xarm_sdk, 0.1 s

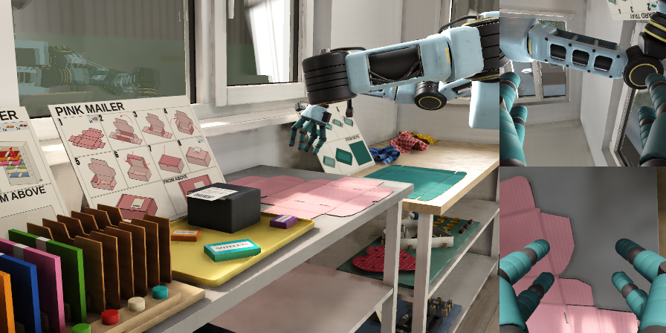R 653 -181 93, 22 27 -94, -16 -94 -30, 60, tips 19 -38 131, 19 38 131, -19 38 131, -19 -38 131. L 469 -136 297, 23 -97 -2, 97 23 -4, 112, tips 19 66 131, 19 -66 131, -19 -66 131, -19 66 131. Base. Camera -120 1267 344, 55 -81 -19, -83 -56 0
right.set_servo_cartesian([653.3, -180.9, 93.0, -162.0, -9.6, -12.9])
right.set_gripper_position(454)
right.move_thumb(18.6, -37.9, 131.0)
right.move_index(18.6, 37.9, 131.3)
right.move_middle(-18.6, 37.9, 131.3)
right.move_ring(-18.6, -37.9, 131.3)
left.set_servo_cartesian([468.8, -136.0, 297.5, -118.3, 87.1, 164.9])
left.set_gripper_position(850)
left.move_thumb(18.6, 66.0, 131.1)
left.move_index(18.6, -66.1, 131.0)
left.move_middle(-18.6, -66.1, 131.0)
left.move_ring(-18.6, 66.0, 131.1)
base.move(0.0, 0.0, 0.0)

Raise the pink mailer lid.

right.set_servo_cartesian([653.2, -180.9, 92.8, -162.0, -9.6, -12.9])
right.set_gripper_position(457)
right.move_thumb(18.6, -38.1, 131.0)
right.move_index(18.6, 38.2, 131.3)
right.move_middle(-18.6, 38.2, 131.3)
right.move_ring(-18.6, -38.2, 131.3)
left.set_servo_cartesian([512.6, -134.5, 210.6, -131.9, 58.7, 175.6])
left.move_thumb(18.6, 66.1, 131.0)
left.move_ring(-18.6, 66.1, 131.0)
